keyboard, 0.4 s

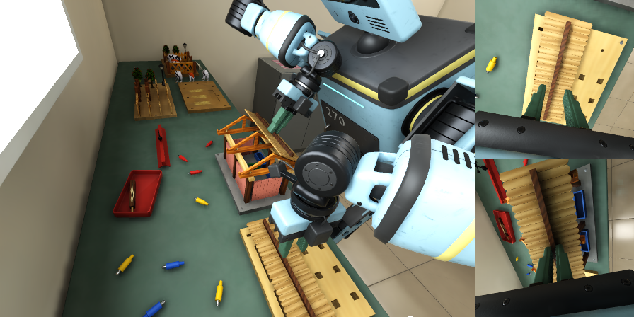R 123 311 537, -47 87 -16, 82 50 28, 7. L 133 390 232, 0 100 0, 95 0 33, 30. Base. Camera 1281, 4 62 79, 100 -7 0

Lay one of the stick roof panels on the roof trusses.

R> a2 f7 s1 x7 L> a1 f49
